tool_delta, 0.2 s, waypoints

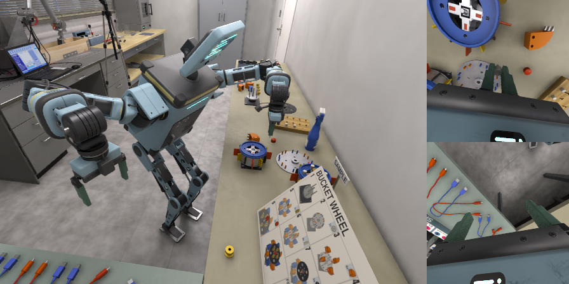R -287 468 438, 0 100 0, 54 0 84, 110. L 306 567 927, 1 100 1, 13 -1 99, 14. Base. Camera 708, 2 57 82, 100 -3 0

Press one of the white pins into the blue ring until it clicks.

R500500500500500500500 L528443502500500500486
